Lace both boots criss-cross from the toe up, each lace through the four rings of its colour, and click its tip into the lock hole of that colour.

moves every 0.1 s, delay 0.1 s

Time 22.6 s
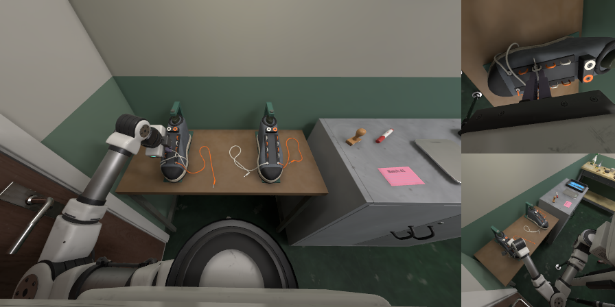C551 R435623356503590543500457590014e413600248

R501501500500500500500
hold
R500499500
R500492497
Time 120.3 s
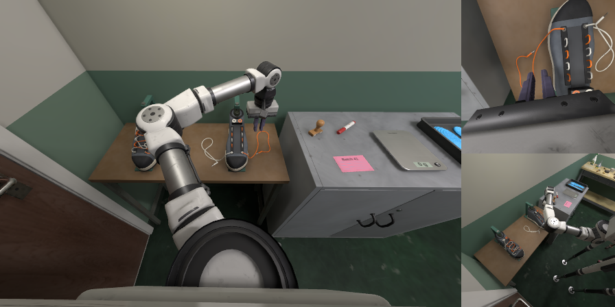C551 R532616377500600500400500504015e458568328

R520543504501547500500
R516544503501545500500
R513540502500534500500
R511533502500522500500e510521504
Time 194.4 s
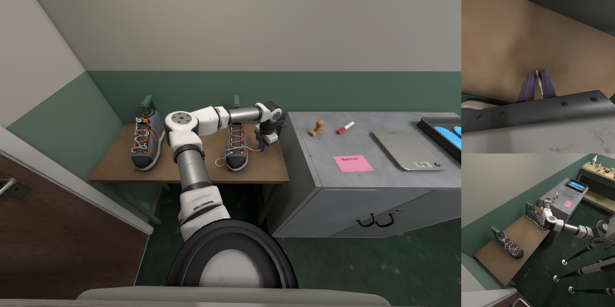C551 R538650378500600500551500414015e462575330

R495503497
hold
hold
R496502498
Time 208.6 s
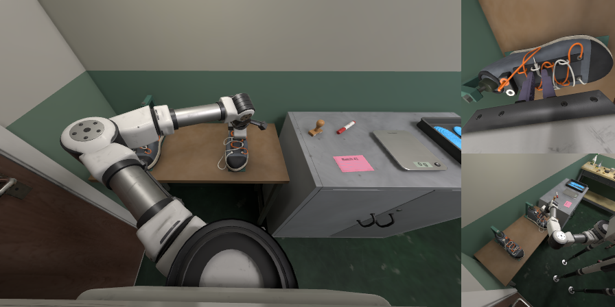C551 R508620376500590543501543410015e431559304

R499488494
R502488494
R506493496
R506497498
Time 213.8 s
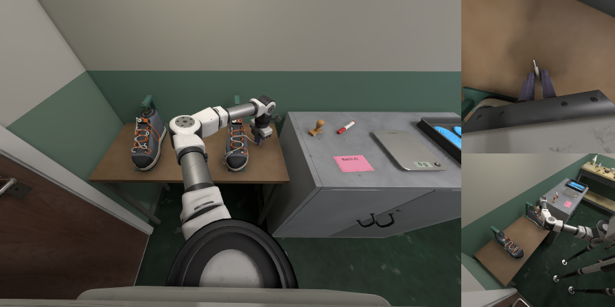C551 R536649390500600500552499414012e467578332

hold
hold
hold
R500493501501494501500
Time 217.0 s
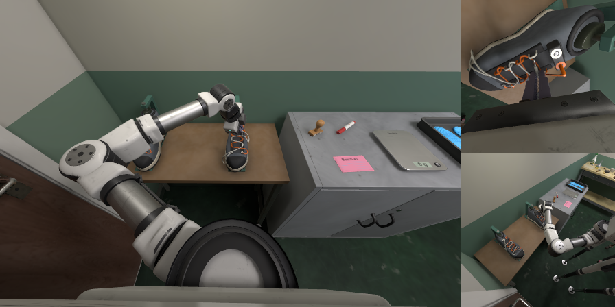C551 R509616379530589535521458588005e425570298

R488503507502487504500
R489504507502482509500
R492504505502480513500
R494503504501481513510
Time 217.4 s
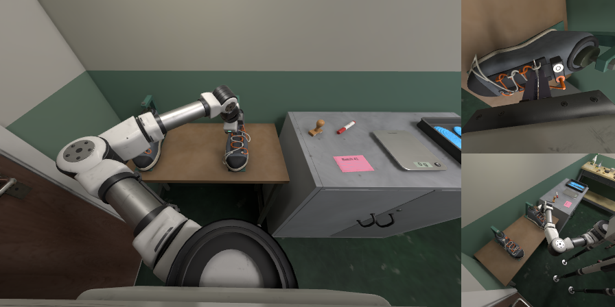C551 R505618382508590543504457590005e427565301

R496501502501488508500
R498500501500495503500
R499501500
hold
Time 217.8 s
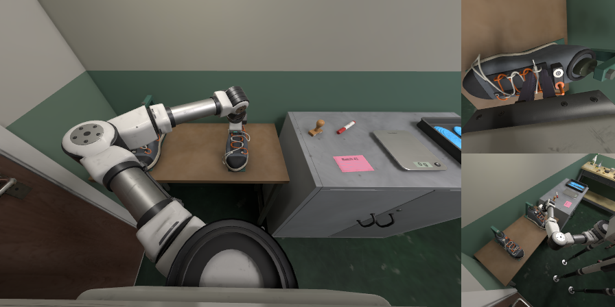C551 R504618382501590543499457590015e431561304

hold
R500499499
R501493497
R501488494
R499488494
R496493496
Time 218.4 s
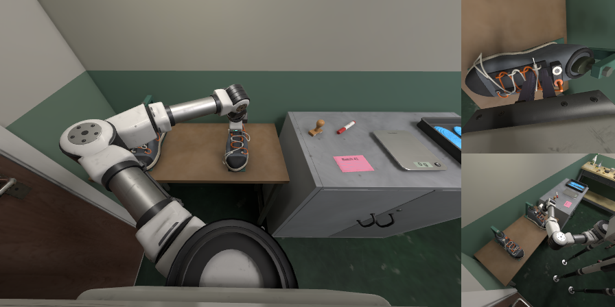C551 R504614380501590543499457590015e430559303

R497497498
R498499499
hold
hold
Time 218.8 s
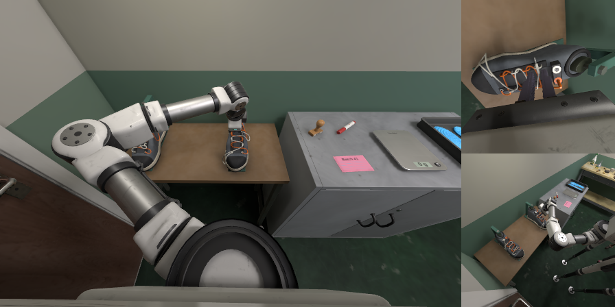C551 R503613380501590543499457590015e429558302

hold
R488501501
R477503501
R481508503
R494513505
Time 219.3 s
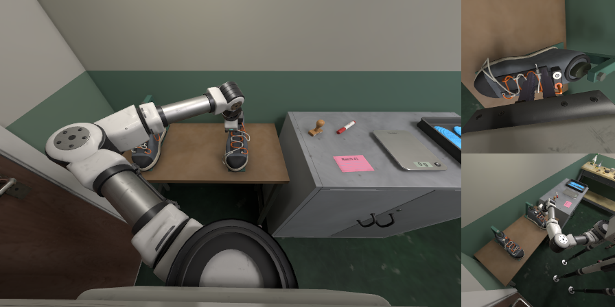C551 R498614380501590543499457590015e426560298

R502513506
R502509505500500500485
R500505502
R500502501
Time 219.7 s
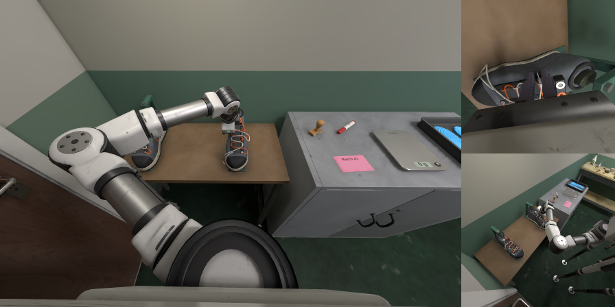C551 R498619382501590543499457590015e427562300

hold
hold
hold
R499502501
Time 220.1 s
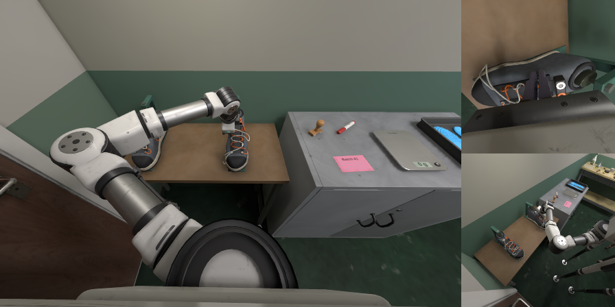C551 R498619382501591543499458591005e427562300

R493501501
R485500500500501501500
R474499499499505503500
R467495499497512506500
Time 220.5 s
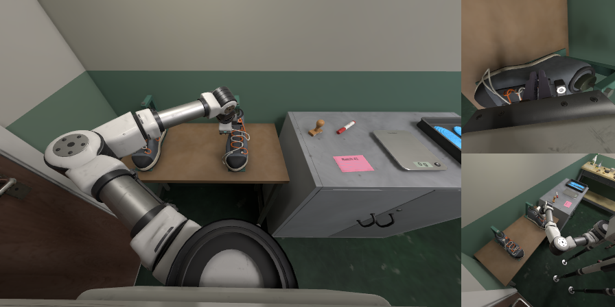C551 R492619382501591542503458591005e425562296

R464483500494521509500
R466469501492526511500
R471454503492524510500
R478445504494519508500
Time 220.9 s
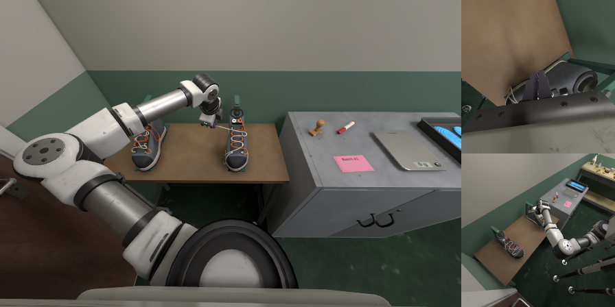C551 R478607382501594533536469588005e423555291

R481440504496515506500
R482439504496514505500
R481440504496514504500
R482442505496514504500
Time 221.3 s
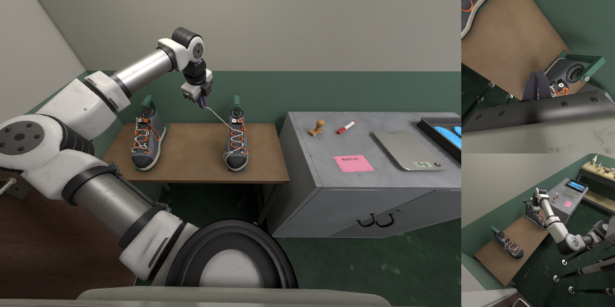C551 R471582384501596527556477580005e427545291

R484449504496513504500
R487461504496512504500
R493492505497512503500
R499524506497512503500
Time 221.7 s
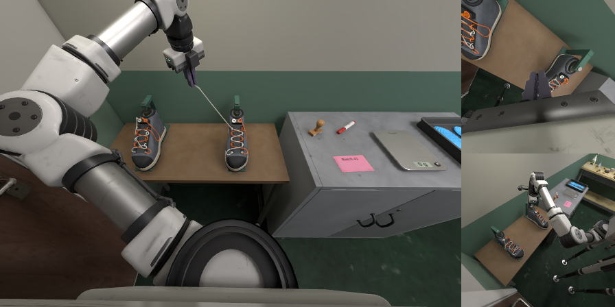C551 R466569386501598521572485567005e431539294

R504549507496512503500
R507559507496512503500
R508563506497512502500e494532511
R509563506497511502500e495534510
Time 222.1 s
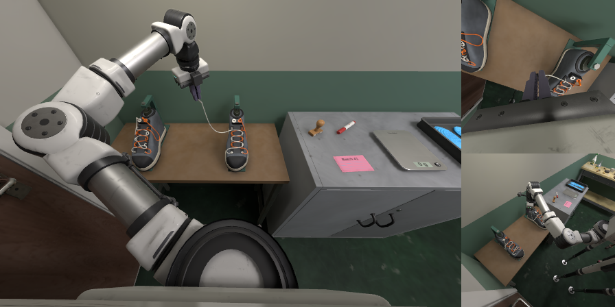C551 R468593388500599516583491555005e430549298

R508563506497511502500
R509563506497512502500
R509563506497512501500
R508562506497512501500
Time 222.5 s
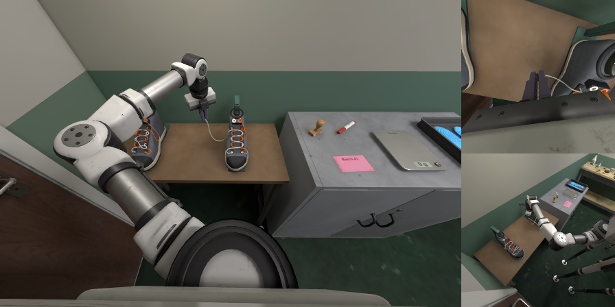C551 R471615391500599512591495542005e430562303

R507561509496514502500
R506559512495518502500
R505552517494524502500
R502542522493527501500
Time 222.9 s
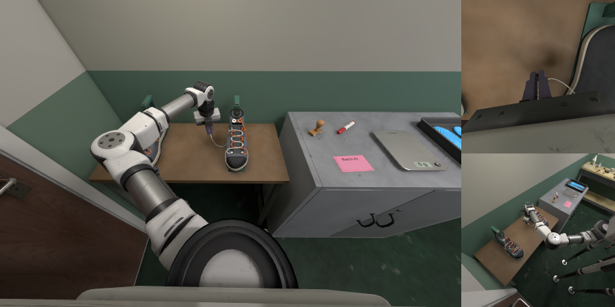C551 R474640396500600504598499518005e435574311

R500530521495519501500
R500521516
R500510509
R500503504501500500510
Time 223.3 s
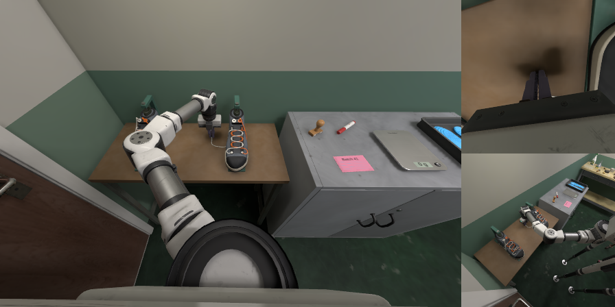C551 R474649403500600500600500501005e443579318

hold
hold
hold
R499500500502500500500
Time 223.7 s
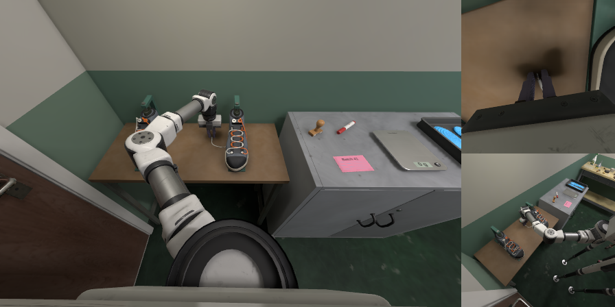C551 R474649403500600500600500501015e443580318

R499499499510500500500
R500498498520500500500
R500497496527500500500
R500496496529500500500e465507460
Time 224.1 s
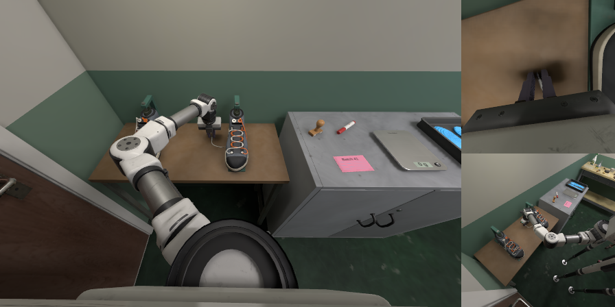C551 R474649402499597524600500501015e433579308

R501497495529500500500
R501498495529500500500
R501498495529501500500
R501498495528501500500
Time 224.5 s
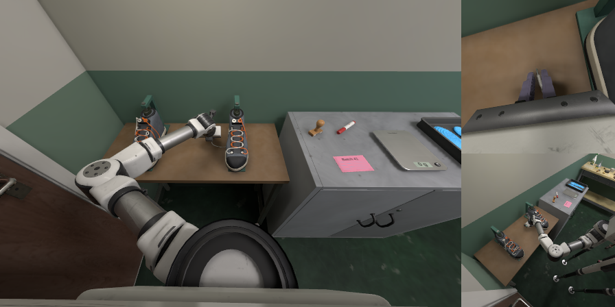C551 R474648400499579561600500501015e422586292

R501500496524501500500
R501501497520500500500
R501501498513500500500
R500500499506500500500
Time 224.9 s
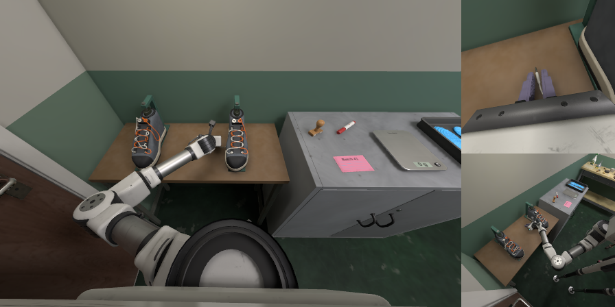C551 R474648399499557582600500501015e420602280

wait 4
R499501501
hold
R499501501
hold
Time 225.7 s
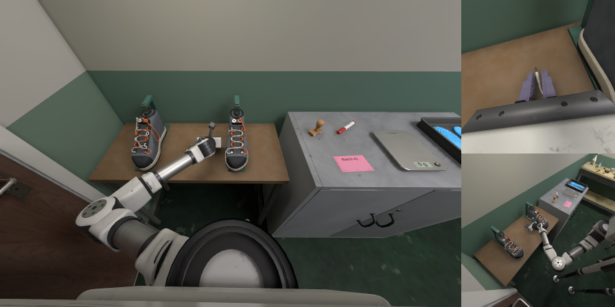C551 R474648399499557582600500501015e420603280

hold
R499502502
R499502502500500500485
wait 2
R499502502
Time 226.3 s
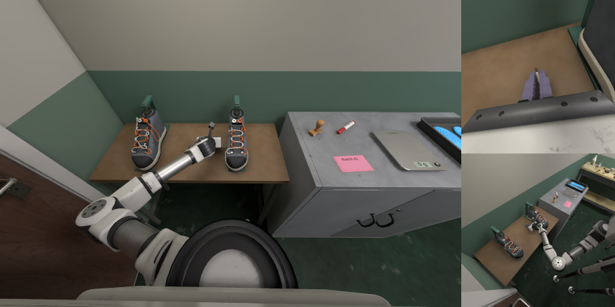C551 R474648399500557582600500501005e420603280

R500500501
R499487501496500500500
R499470501492500500500e495459514
R500452501485500500500e497434523
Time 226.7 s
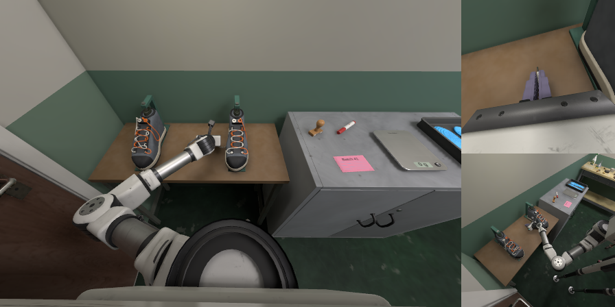C551 R473642399499561579600500501005e419595282

R501444499480499500500e502424525
R505440495476500500500
R511441490475500500500
R519444484474500499500
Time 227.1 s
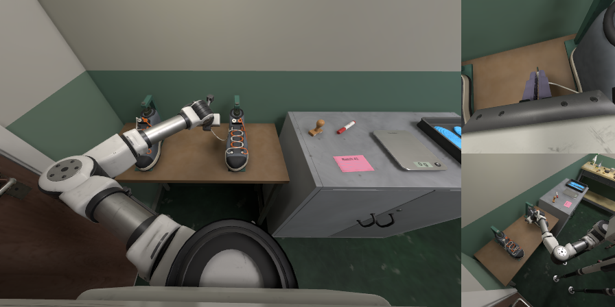C551 R475619397499583556600500501005e422566292

R524450479474500499500
R529459477473500499500
R532469479472500500500
R535484485472500500500
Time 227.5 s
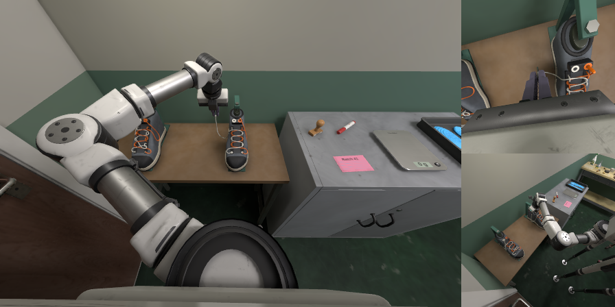C551 R487601389500598522600499501005e433551303

R536497491472500500500
R533507496476500500500
R528509498482500500500
R517508499490500500500
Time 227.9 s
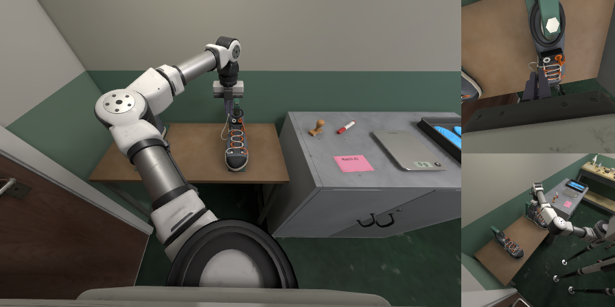C551 R501601386501599486600499500005e449551319

R507504500495500500500
hold
R501501500
hold
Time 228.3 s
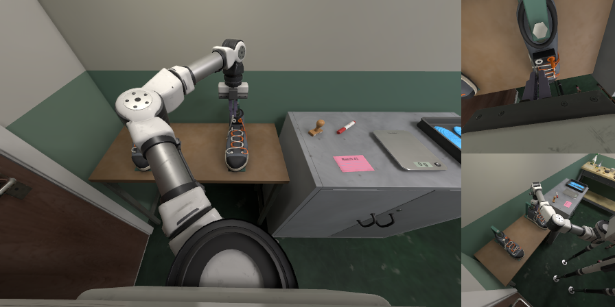C551 R502602386501599483600499500005e452552321

hold
hold
hold
hold
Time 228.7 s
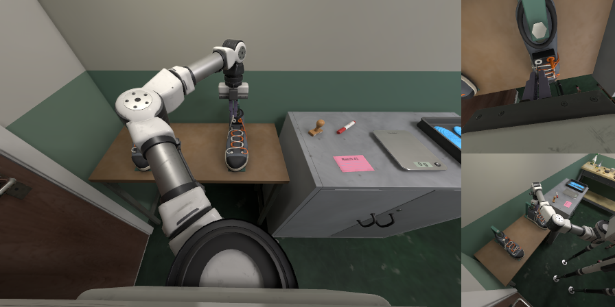C551 R502602386501599484600499500005e452552321

R502503502
R504507503
R503509504
R501509504
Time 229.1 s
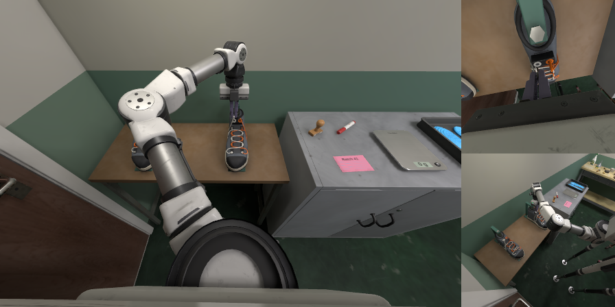C551 R504604387501599483600499500005e453554322

R500506503
hold
hold
R500504502
R500505502500499500510
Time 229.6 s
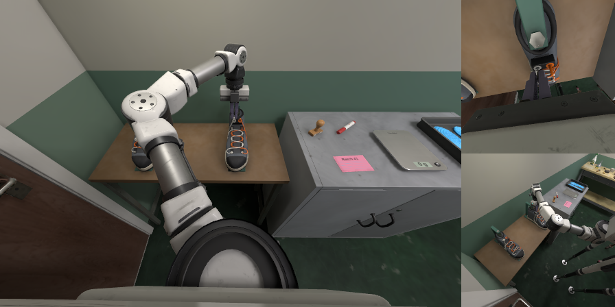C551 R504606388501599483600499500005e453554323

R500505502
R500504501500500500500
hold
R500502501
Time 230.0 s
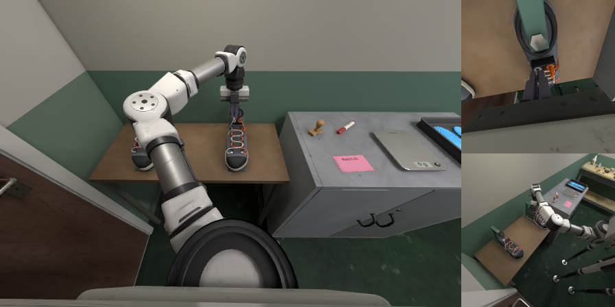C551 R504607388501599483600499501015e453555323

hold
R500498499502500500500
R501491494511500500500
R501485489521500500500
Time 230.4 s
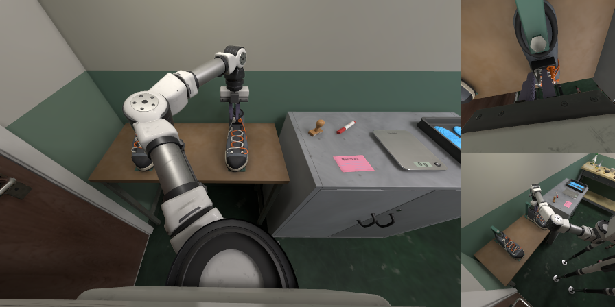C551 R504606387501599489600499501015e451553320

R500486489527500500500e462486465
R500493495529500499500e466493467
R501499499529500499500e471497470
R501499499526500500485
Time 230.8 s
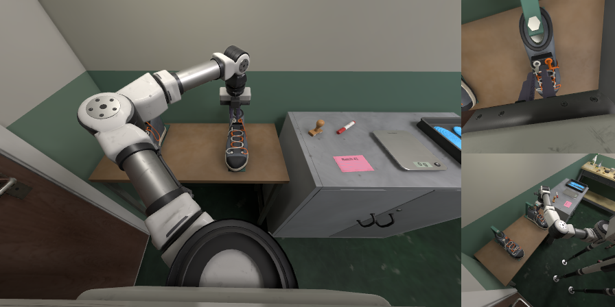C551 R504602385501597524600499501015e437549307

R501498499517500500500
hold
hold
hold
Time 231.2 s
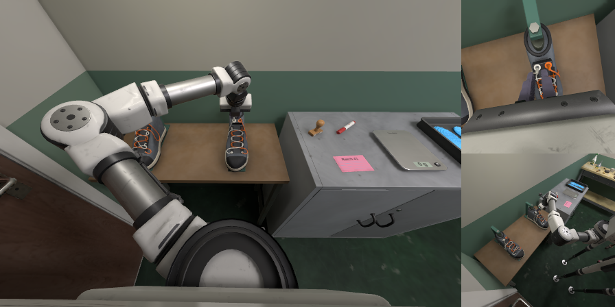C551 R504602385500590543600499501002e433549303

hold
hold
R500504501
R500507503
